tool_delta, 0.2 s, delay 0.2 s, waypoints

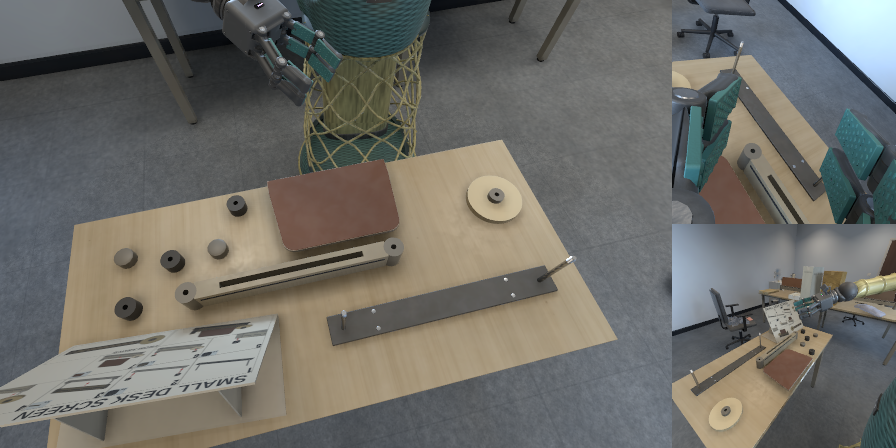R -39 376 450, 74 38 -56, -55 -14 -83, 68. Base. Camera 1507, -1 89 46, 100 1 0

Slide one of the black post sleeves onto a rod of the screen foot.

R491534506494495507495 B501500500
